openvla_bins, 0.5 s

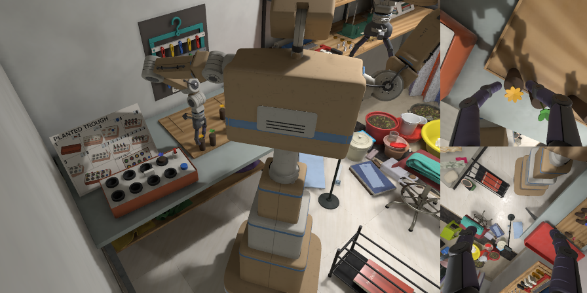R 578 -337 1241, 5 75 66, -95 -17 27, 126, tips 0 -74 146, 0 74 147. L -95 -38 1634, 6 75 66, 35 -64 69, 42, tips 0 29 146, 0 -29 147. Base. Camera 1127, -5 -75 -66

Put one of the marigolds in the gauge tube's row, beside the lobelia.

128 128 128 128 128 128 255 128 128 128 128 128 128 128 129 129 128 128 128 38 128 124 128 128 133 127 128 128 128
